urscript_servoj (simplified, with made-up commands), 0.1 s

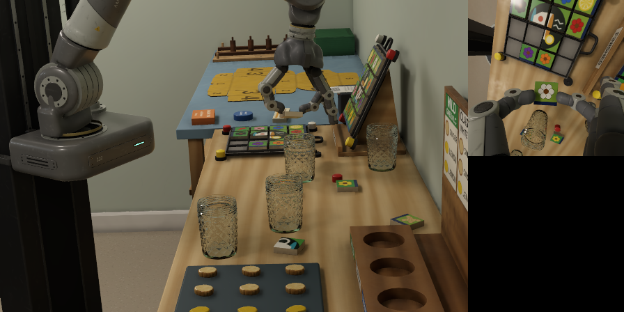R joints -16 28 37 99 -36 80 -15, 407 364 114, -14 -7 -99, 65 75 -15, 35, tips 0 -31 159, 30 107 171, 0 28 160, -30 95 176. Torso joints 687. Base. Camera 1367 -1140 563, -58 76 -30, 81 59 -6
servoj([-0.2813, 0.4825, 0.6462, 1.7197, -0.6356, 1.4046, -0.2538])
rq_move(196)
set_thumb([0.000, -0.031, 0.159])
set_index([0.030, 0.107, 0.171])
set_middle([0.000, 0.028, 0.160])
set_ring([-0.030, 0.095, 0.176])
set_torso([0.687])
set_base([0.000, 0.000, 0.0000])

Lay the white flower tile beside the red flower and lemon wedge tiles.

servoj([-0.2753, 0.5576, 0.7189, 1.6545, -0.6768, 1.4939, -0.5490])
rq_move(221)
set_thumb([0.000, -0.019, 0.153])
set_index([0.030, 0.104, 0.172])
set_middle([0.000, 0.010, 0.152])
set_base([0.000, 0.000, -0.0005])
